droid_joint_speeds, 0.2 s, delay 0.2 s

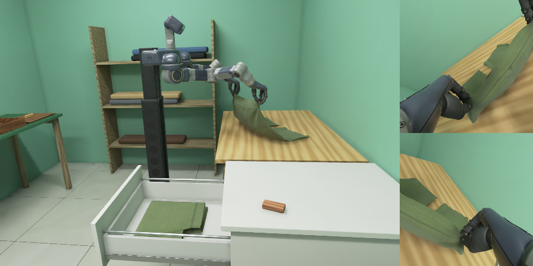R joints -41 85 81 93 -43 -87 -74, 586 -167 433, 11 5 -99, 90 43 12, 0, tips 16 38 124, 21 52 126, 2 47 125, -13 47 122, -27 49 110. L joints 39 84 -80 124 48 -100 83, 440 121 432, 8 1 -100, -99 -13 -8, 0, tips 15 -39 124, 21 -49 125, 6 -52 126, -13 -47 122, -28 -49 109. Torso joints 587. Base. Camera 438 -1754 747, -13 94 -30, 99 12 -4

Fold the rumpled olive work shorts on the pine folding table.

[-0.02, -0.19, 0.09, 0.08, 0.10, 0.00, -0.13, 1.00, 0.000, 0.000, 0.000, 0.000, 0.000, 0.000, 0.000, 0.000, 0.000, 0.000, 0.000, 0.000, 0.000, 0.000, 0.000, 0.03, -0.19, -0.30, 0.10, -0.25, 0.11, 0.05, 1.00, 0.000, 0.000, 0.000, 0.000, 0.000, 0.000, 0.000, 0.000, 0.000, 0.000, 0.000, 0.000, 0.000, 0.000, 0.000, 0.000, 0.000, 0.000, 0.00]
